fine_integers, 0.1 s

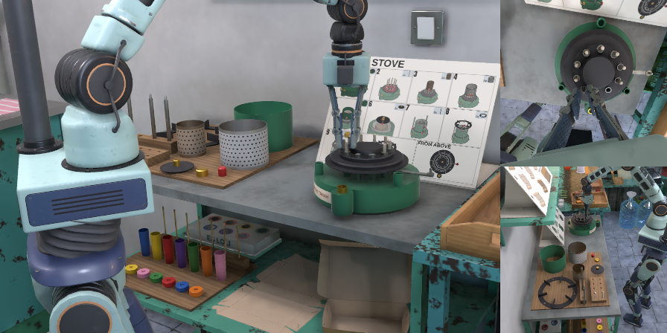R 554 78 1007, -1 0 -100, 87 -50 -1, 17. Base. Camera -43 -1182 1408, 27 91 -31, 95 -30 -5
55374,7789,100692,-27170,-15679,113,1698,0,0,0

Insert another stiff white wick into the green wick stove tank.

54947,8642,104260,-27178,-15687,82,1758,-5,5,0
